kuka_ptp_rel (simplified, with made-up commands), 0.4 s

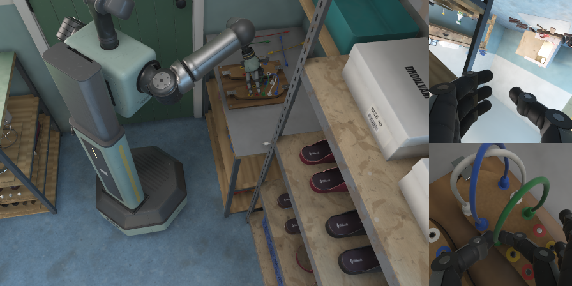R joints 111 22 -141 85 -79 4 -47, 584 -388 840, 0 -57 -82, -98 -17 11, 1, tips 0 -14 143, 23 81 144, 0 4 143, -23 80 144. L joints 36 27 -138 66 -68 43 -126, -80 305 564, -99 -9 -6, 11 -95 -30, 22, tips 0 21 145, 23 -19 147, 0 -19 147, -23 -19 147. Torso joints 639. Base. Camera -537 -823 2089, 46 28 -84, 57 -82 4

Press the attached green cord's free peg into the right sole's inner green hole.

R: PTP_REL {A1 3.07, A2 0.95, A3 1.23, A4 3.04, A5 -0.80, A6 0.63, A7 -1.79}
R: GRIP(24.9)
R: SET_thumb({thumb_x 0.0, thumb_y -27.0, thumb_z 11.8})
R: SET_index({index_x 0.0, index_y 12.4, index_z -9.4})
R: SET_middle({middle_x 0.0, middle_y 45.2, middle_z 21.2})
R: SET_ring({ring_x 0.0, ring_y 13.2, ring_z -9.4})
L: PTP_REL {A1 -0.13, A2 -0.03, A3 0.01, A4 -0.12, A5 0.13, A6 -0.07, A7 0.01}
